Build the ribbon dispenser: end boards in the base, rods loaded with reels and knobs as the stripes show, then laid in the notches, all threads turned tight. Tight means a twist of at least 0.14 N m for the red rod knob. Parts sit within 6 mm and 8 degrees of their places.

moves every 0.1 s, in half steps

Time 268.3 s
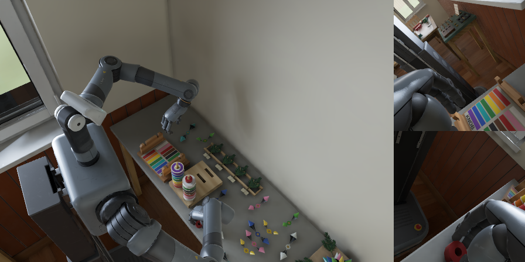C552 R495868404499600500415499553029t517523624i525568625m506569625r485569621e500773322 L467812504500600500579500562044t516483623i526423624m506423625r485423621e406735517

Rt500501500i499494500m500494500r500495500
Rt500503499i500498499m500499499r501493500
Rt501510498i500496498m500499499
Rt502517496i500494497m500498498
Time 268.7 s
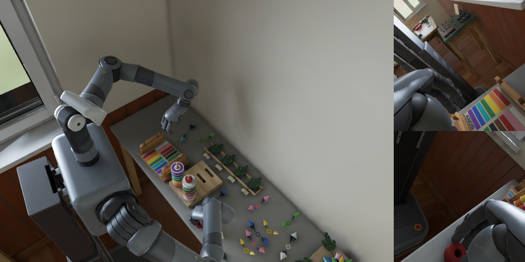C552 R495868404499600500415499553027t517523623i525566625m506567625r486562621e500773322 L467812504500600500579500562044t516483623i526423624m506423625r485423621e406735517

Rt502517496i499491498m500496499
R498496500m500495498
R498474500i499490498
R500448500m500494498
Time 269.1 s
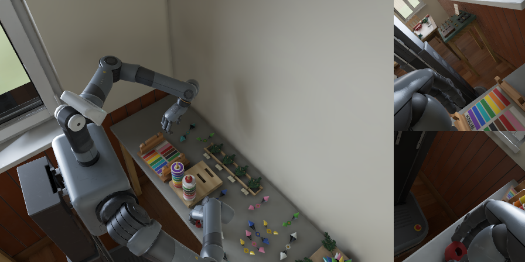C552 R495866404499600500415499553025t517525623i525566625m506567625r486560621e500772321 L467812504500600500579500562044t516483623i526423624m506423625r485423621e406735517

R500420500i499490497e518458476
R500402500
R502396500
R500398502
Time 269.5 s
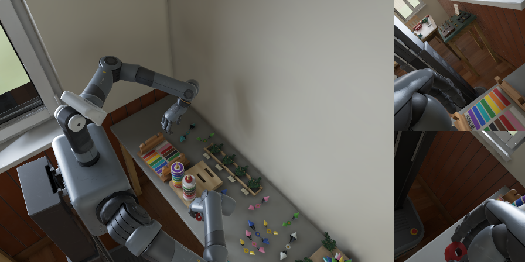C552 R495846404499600500415499553025t516525623i525566625m506567624r486560621e503762314 L467812504500600500579500562044t516483623i526423624m506423625r485423621e406735517

R499400508
R500404516498498500500
R501412536500496500500
R499424559500494502500e528484545
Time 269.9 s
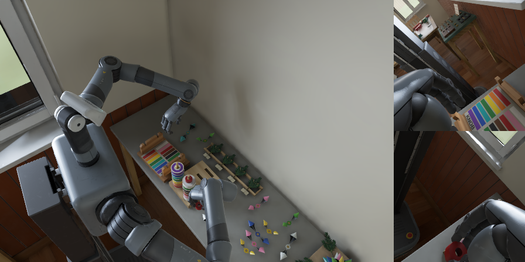C552 R495827407500600500414500552025t516525623i525566625m506567624r486560621e506754314 L467812504500600500579500562044t516483623i526423624m506423625r485423621e406735517

R499434575500494502500
R501440585500494500500
R499442587500494500500
R499442585500494500500
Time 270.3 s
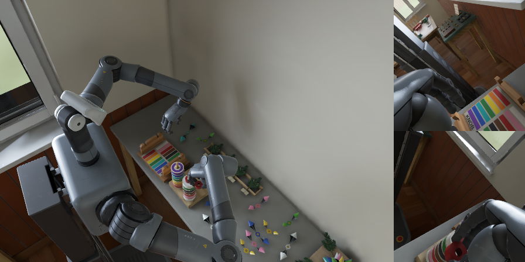C552 R495811426499600500412499547025t516525623i525566625m506567624r486560621e513753330 L467812504500600500579500562044t516483623i526423624m506423625r485423621e406735517

R493444584500492500500
R484448580500492500500
R465460572502494500500
R445476558502494500500e503492563
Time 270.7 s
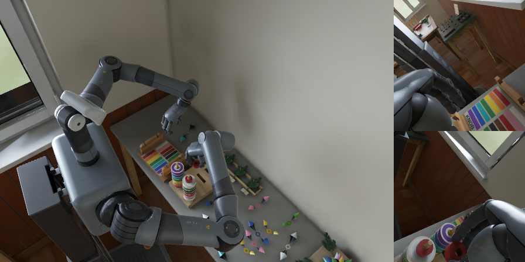C552 R491800444499600500409499542025t516525623i525566625m506567624r486560621e516752348 L467812504500600500579500562044t516483623i526423624m506423625r485423621e406735517

R426492545500492500500
R417504538500494500500
R427524529502496500500
R446542520502496498500
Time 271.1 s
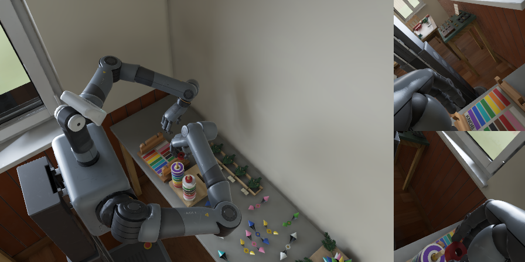C552 R475801453499600499407499538025t516525623i525566625m506567624r486560621e515754359 L467812504501600500579500562044t516483623i526423624m506423625r485423621e406735517

R470552510
R490550502
R500532498
R500510498
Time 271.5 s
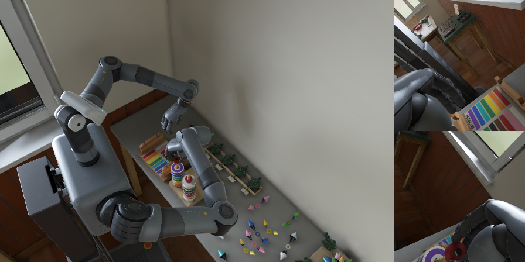C552 R471811454500600500407500537025t516525623i525566625m506567624r486560621e512758361 L467812504500600500579500562044t516483623i526423624m506423625r485423621e406735517

hold
hold
hold
R500502500498500502500
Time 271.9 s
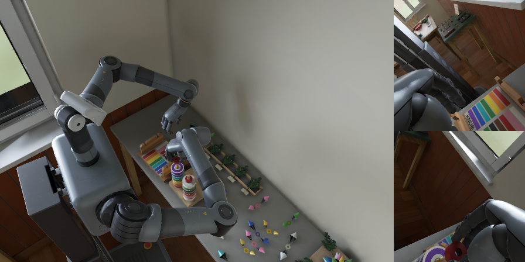C552 R471811454499600500407500537025t516525623i525566625m506567624r486560621e512758361 L467812504500600500579500562044t516483623i526423624m506423625r485423621e406735517

R502504500497500504500
R502504502497500504500
R500504500497500504500
R500508500
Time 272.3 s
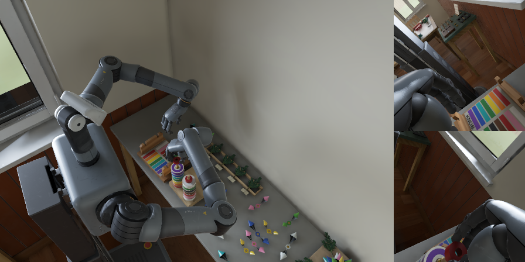C552 R471812454497600498407498537025t516525623i525566625m506567624r486560621e512759362 L467812504500600500579500562044t516483623i526423624m506423625r485423621e406735517

R500514500
R500520500
R500526500
R500528500
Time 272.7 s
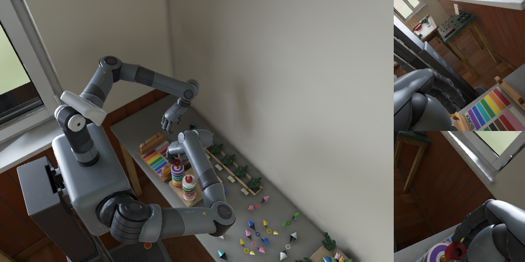C552 R471817454497600498407498537025t516525623i525566625m506567624r486560621e511761362 L467812504500600500579500562044t516483623i526423624m506423625r485423621e406735517

R500528498
R500524498
R500518500
hold
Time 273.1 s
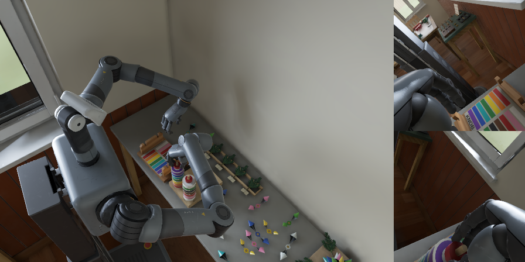C552 R471821454496600498407498537025t516525623i525566625m506567624r486560621e510763362 L467812504500600500579500562044t516483623i526423624m506423625r485423621e406735517

hold
hold
R500502500500510500500t504522494i499486496m500493498
R500506500498530500500t504524493i499485495m500492498
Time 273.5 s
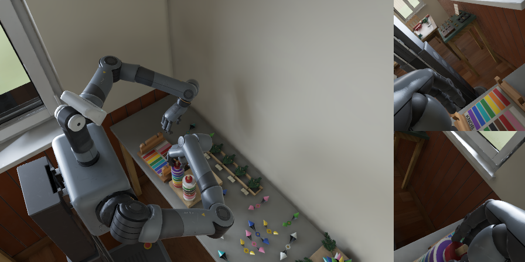C552 R471822454496600498410498543024t517526623i525566625m506567625r486560621e510763362 L467812504500600500579500562044t516483623i526423624m506423625r485423621e406735517

R498508498498556498500t504526492i499483494m500491497r500499500
R499510496499580496500
R498510498498596498500
R498508498496600499500i499484495
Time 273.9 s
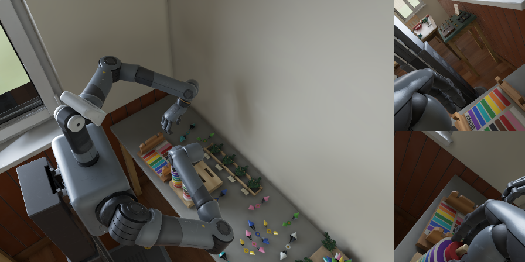C552 R471822454497600497443501582024t516525623i525565624m506566624r486560621e510767351 L467812504501600500579500562044t516483623i526423624m506423625r485423621e406735517

R498508500496602497500
R500510500498604498500
R500510500498604498500
R500510500496602497500
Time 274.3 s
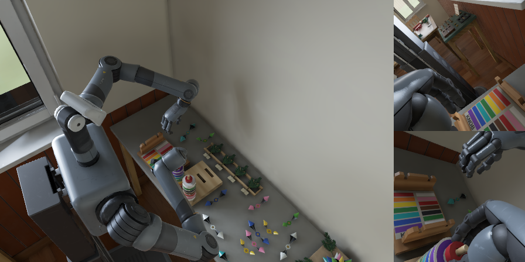C552 R471822455496600498526503597024t516525623i525565624m506566624r486560621e498782346 L467812504500600500579500562044t516483623i526423624m506423625r485423621e406735517

R500510500497602495500
R500510500495602495500
R500510500494600497500
R498510498496580497500
